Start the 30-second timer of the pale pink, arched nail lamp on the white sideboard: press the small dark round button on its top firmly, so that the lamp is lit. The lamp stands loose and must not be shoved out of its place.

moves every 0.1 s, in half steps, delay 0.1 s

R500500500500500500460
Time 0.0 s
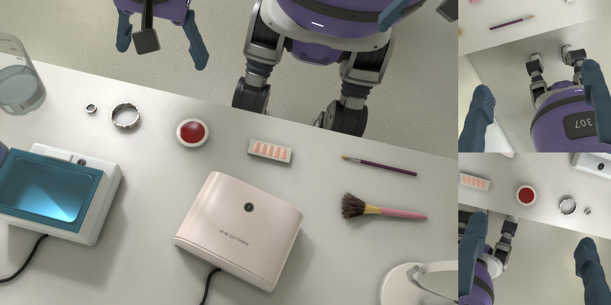C566 R480619343500600500403500524100e451576417 L573613350500600500403500524100e651578356

R508506490498500500460
R522512472494500501460
R539522454490500502460
R550530439486500503460
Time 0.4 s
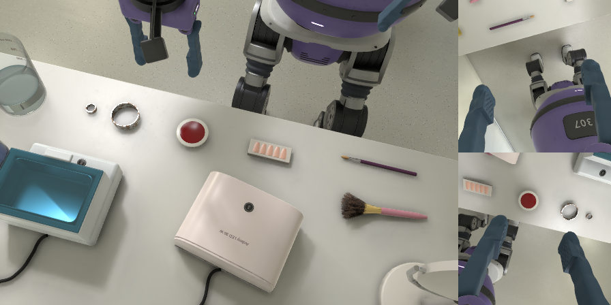C566 R482621340500600498403500524061e453576415 L573613350500600500403500524100e651578356

R557538429482500504460
R560544424481500505467
R562550424481500505500
R560554424479500505500
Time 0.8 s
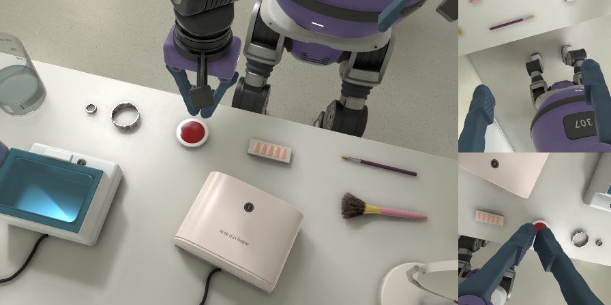C566 R496630323496599485403500524000e461579405 L573613350500600500403500524100e651578356

R557560429479500505500
R554566434481500505500e549526462
R550576439481500505500
R543584445481500505500
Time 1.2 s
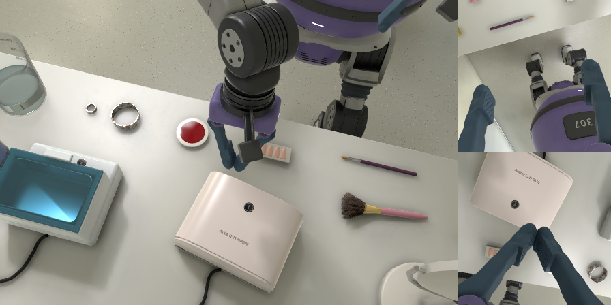C566 R509644308493596471403500524000e472585395 L573613350500600500403500524100e651578356

R532584460484500504500
R519576475488500503500
R509560486492500502500
R503544493494500501500
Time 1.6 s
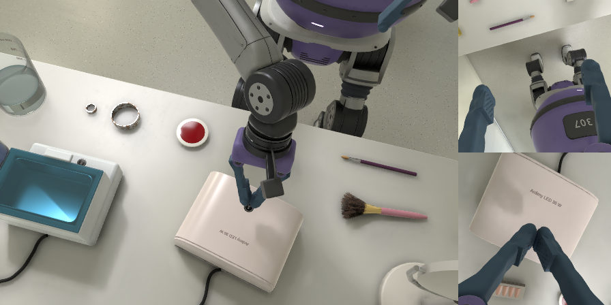C566 R515659301490592463403500524000e480594389 L573613350500600500403500524100e651578356

R501526498
hold
hold
R500502502
R498510500
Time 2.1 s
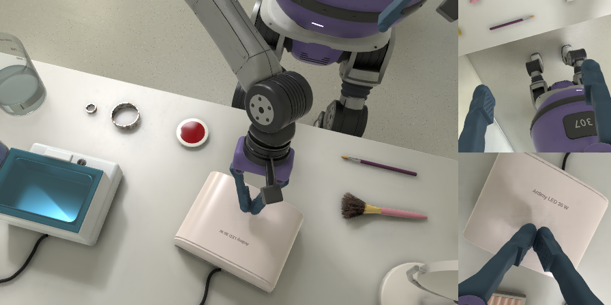C566 R515666300490591460403500524000e481597389 L573613350500600500403500524100e651578356

R496518501501498498500
R498522500
R498520500500500500500
R500520500
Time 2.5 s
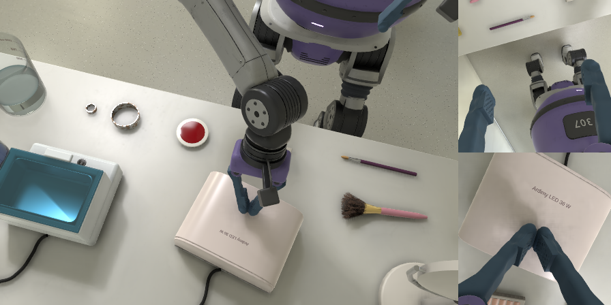C566 R515668300491592461403500523000e480599389 L573613350500600500403500524100e651578356

R500522500
R500520500
R500516500
R500518500
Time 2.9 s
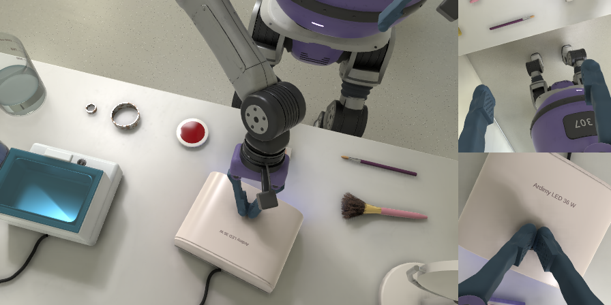C566 R515672300491591461403500523000e481601389 L573613350500600500403500524100e651578356

hold
hold
R500492502502500500540
R499462502502500500540
R499428504500500500540
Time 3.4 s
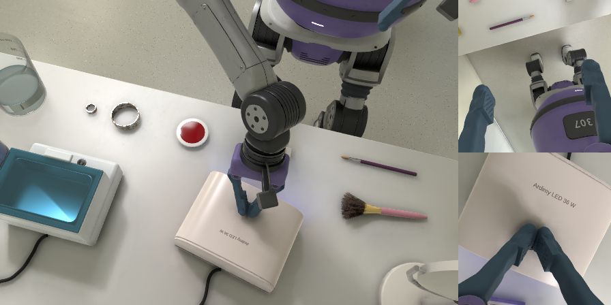C566 R515672300491592461403500523000e480600389 L573613350500600500403500524100e651578356

R500412516498500500540
R498414535500500500540
R500428551502500500540
R499446560500500500540e459452534
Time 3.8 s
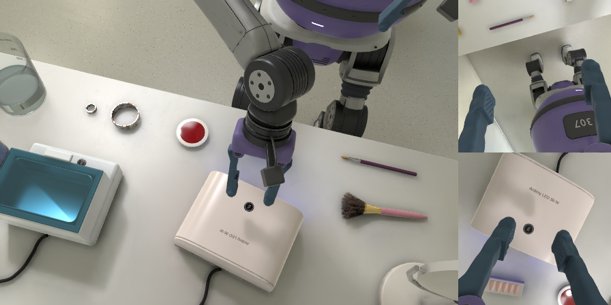C566 R514655304491591460403500523055e476591392 L573613350500600500403500524100e651578356

R498462562500500500521e463458533
R499474556
R500484543
R499494523
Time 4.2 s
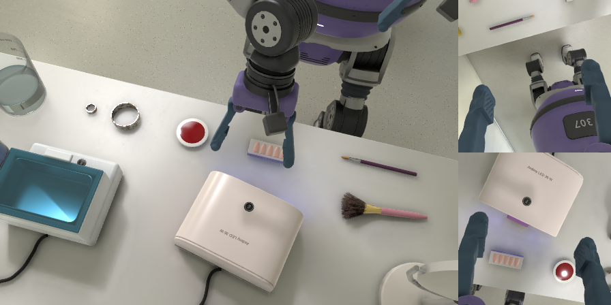C566 R514645317491591460403500523100e467582399 L573613350500600500403500524100e651578356

hold
R500502502
hold
hold
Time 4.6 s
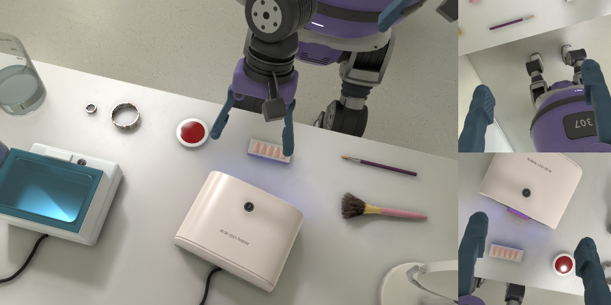C566 R514644320491591460403500523100e466581400 L573613350500600500403500524100e651578356

hold
hold
hold
hold
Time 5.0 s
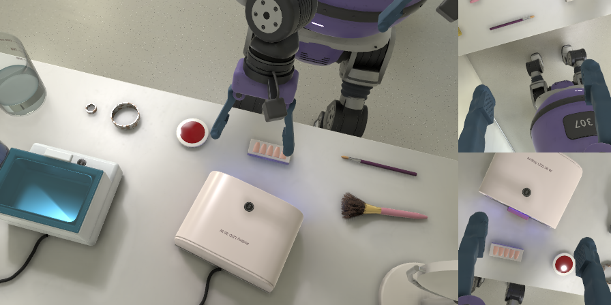C566 R514645320491591461403500523100e466581400 L573613350500600500403500524100e651578356

hold
hold
hold
hold
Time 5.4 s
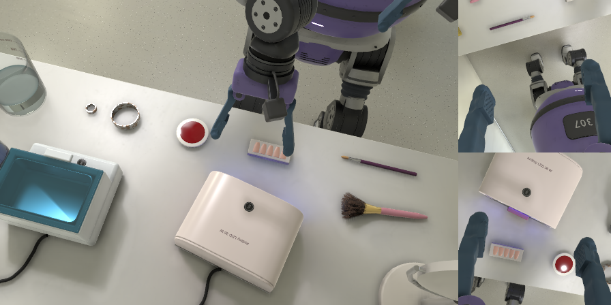C566 R514645320491591461403500523100e466581400 L573613350500600500403500524100e651578356

done
